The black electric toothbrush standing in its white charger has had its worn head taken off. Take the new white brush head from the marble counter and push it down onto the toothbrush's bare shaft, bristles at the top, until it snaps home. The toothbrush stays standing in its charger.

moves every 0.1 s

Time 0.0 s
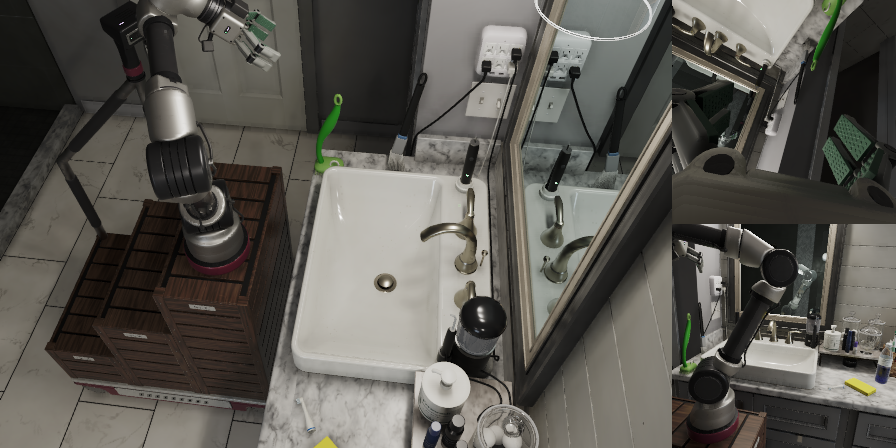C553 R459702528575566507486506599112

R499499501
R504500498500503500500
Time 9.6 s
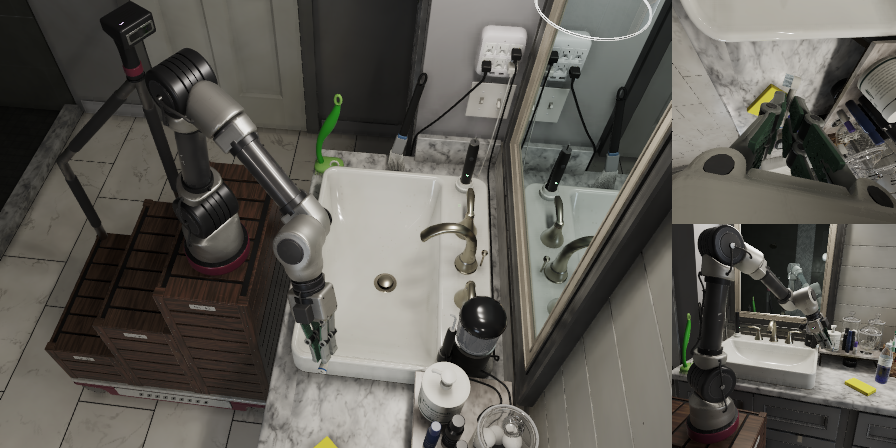C553 R488775382518586452586463466008

R524468536509510487500
R525470538510509487500
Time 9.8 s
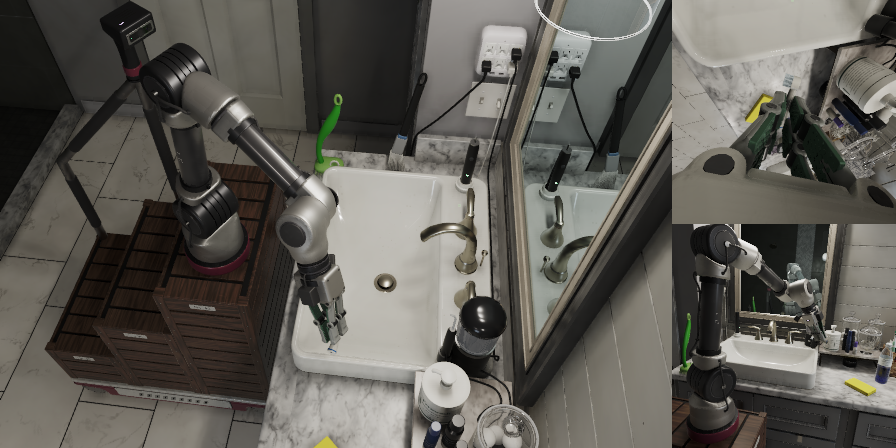C553 R493769389523587456580457457008

R526471539511507488500
R527474540511506488500
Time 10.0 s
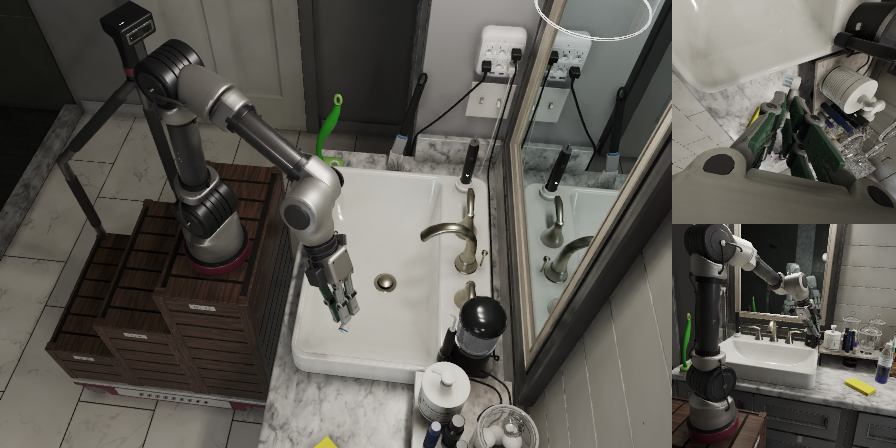C553 R499763397529587461573453450008

R528476541512506488500
R529477541512505489500
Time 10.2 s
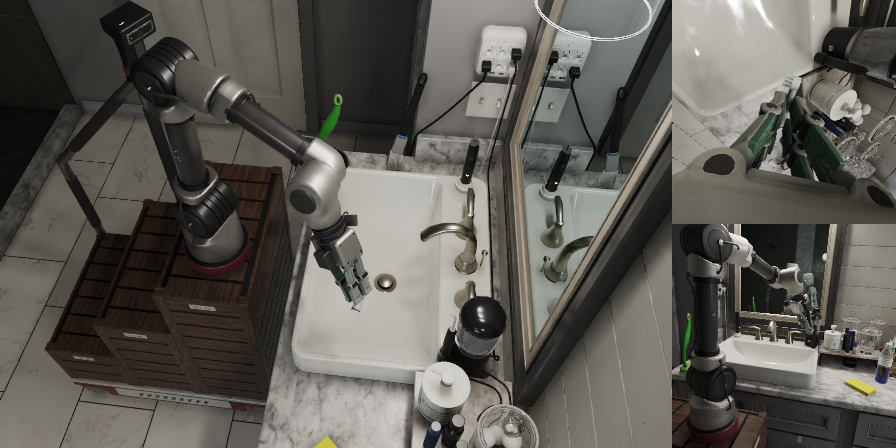C553 R505758406535587466566451443008

R529479542512504490500
R529480542513503490500
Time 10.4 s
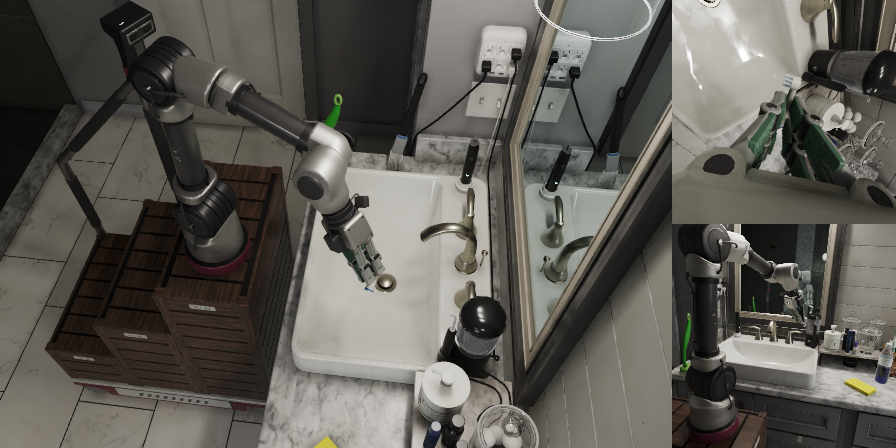C553 R512753415541587472560452436008

R530482542513502490500
R531483542513502490500
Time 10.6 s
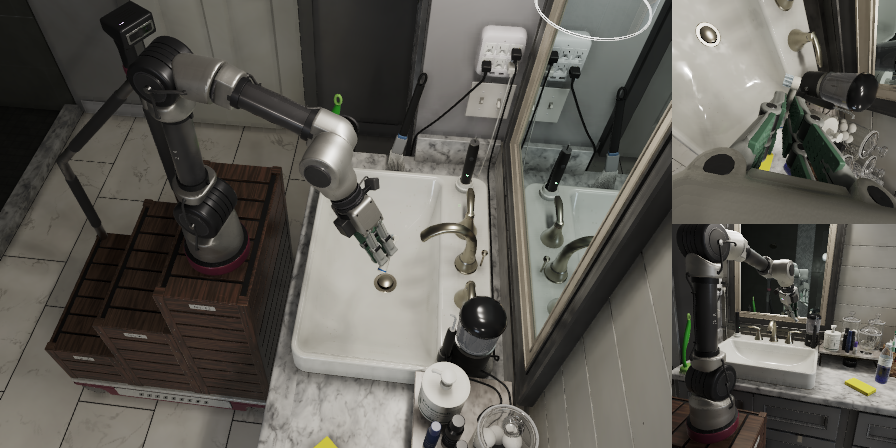C553 R519750424547586480555453431008

R531485543513501491500
R531486543514501491500
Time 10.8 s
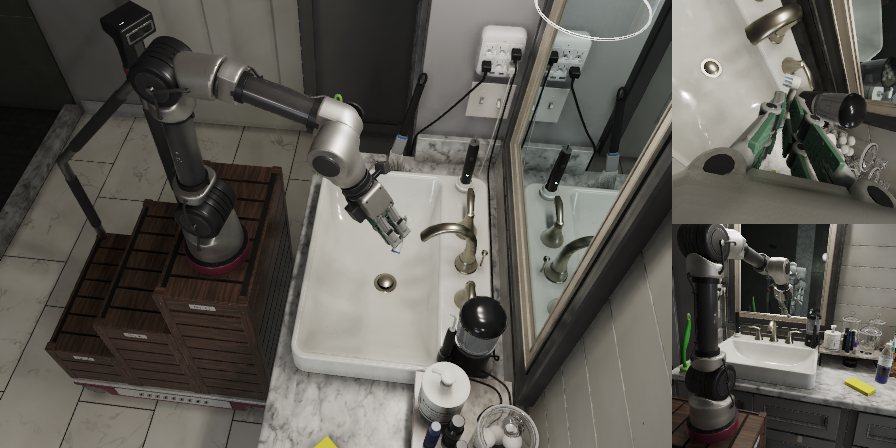C553 R526747433552584487551457426008

R531487543514500491500
R531488543514500492500
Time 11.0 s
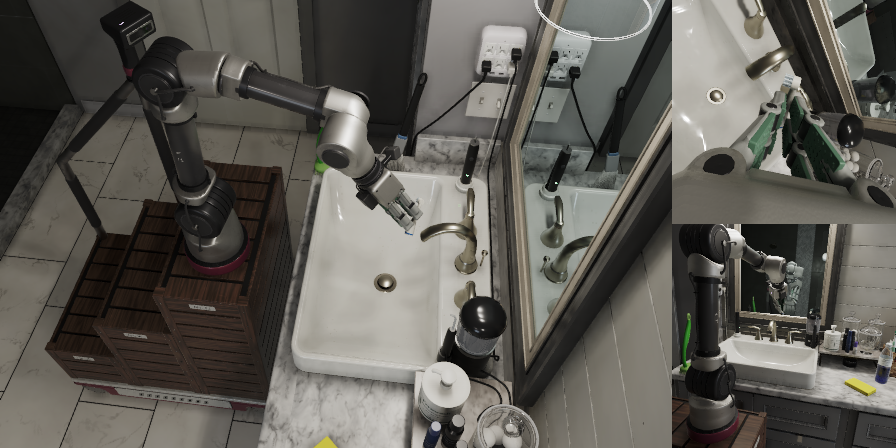C553 R533744442558581495548461421008

R532489543514499492500
R533490542514499492500
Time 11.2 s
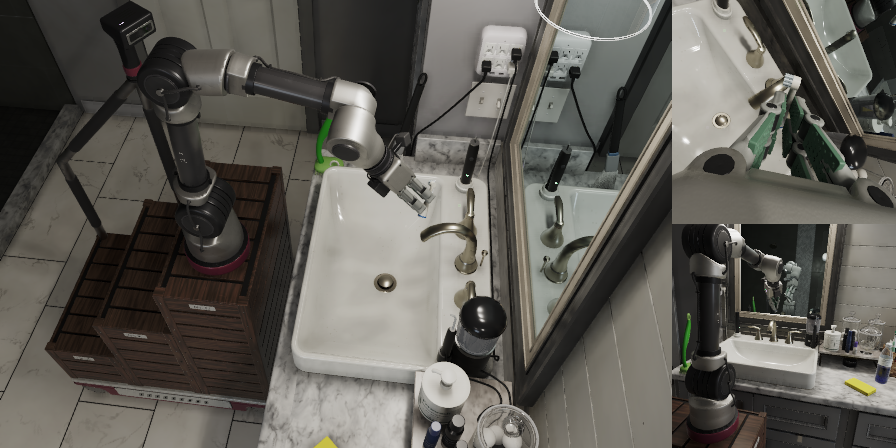C553 R540742452562578503546467418008

R533491542514499492500
R534493542515498492500
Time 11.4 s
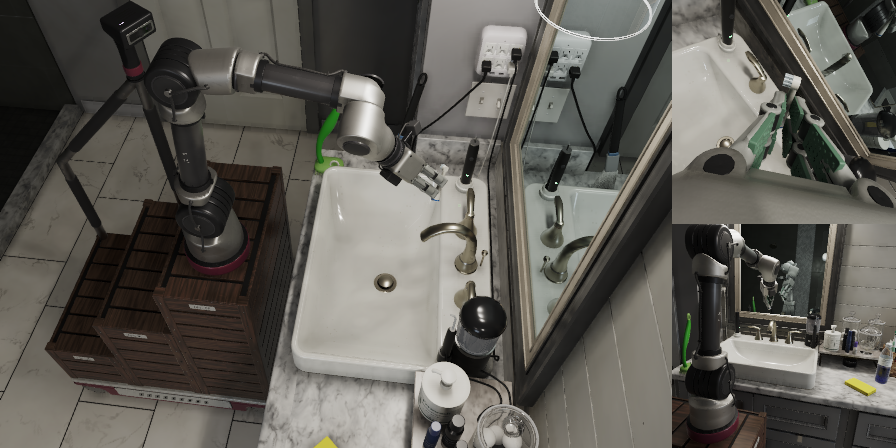C553 R548740461567574511545473415008

R534494542515497492500
R535495541515497493500
